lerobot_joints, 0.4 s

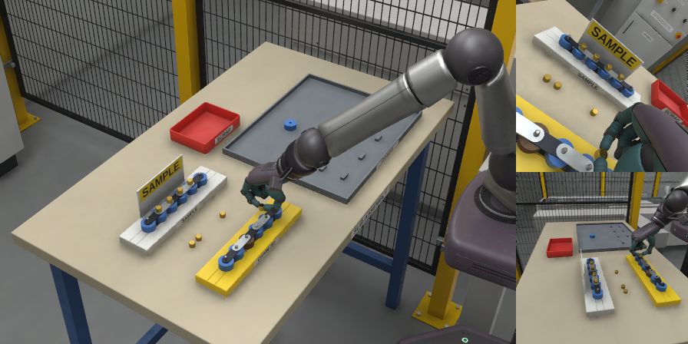R joints -54 31 -26 103 -28 20 64, 533 244 61, 0 0 -100, 100 -9 0, 2, tips 18 34 106, 19 58 108, 6 44 67, -9 40 60, -21 39 54. Torso joints 644. Camera -27 1287 1125, 37 -68 -63, -88 -48 0
{"j1.pos": -53.6, "j2.pos": 31.5, "j3.pos": -25.7, "j4.pos": 103.4, "j5.pos": -28.1, "j6.pos": 20.1, "j7.pos": 64.0, "grip.pos": 2, "thumb_x.pos": 17.7, "thumb_y.pos": 33.8, "thumb_z.pos": 105.7, "index_x.pos": 18.6, "index_y.pos": 58.1, "index_z.pos": 107.6, "middle_x.pos": 6.4, "middle_y.pos": 43.9, "middle_z.pos": 67.3, "ring_x.pos": -9.4, "ring_y.pos": 40.3, "ring_z.pos": 59.7, "little_x.pos": -21.0, "little_y.pos": 39.2, "little_z.pos": 54.1, "t1.pos": 644.0}

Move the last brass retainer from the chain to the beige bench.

{"j1.pos": -39.2, "j2.pos": 40.3, "j3.pos": -17.6, "j4.pos": 90.4, "j5.pos": -23.6, "j6.pos": 20.6, "j7.pos": 53.6, "grip.pos": 0, "thumb_x.pos": 17.6, "thumb_y.pos": 34.7, "thumb_z.pos": 104.7, "index_x.pos": 19.3, "index_y.pos": 53.3, "index_z.pos": 105.5, "middle_x.pos": 6.4, "middle_y.pos": 44.3, "middle_z.pos": 65.3, "ring_x.pos": -9.9, "ring_y.pos": 40.9, "ring_z.pos": 58.5, "little_x.pos": -20.7, "little_y.pos": 40.1, "little_z.pos": 53.2, "t1.pos": 644.0}
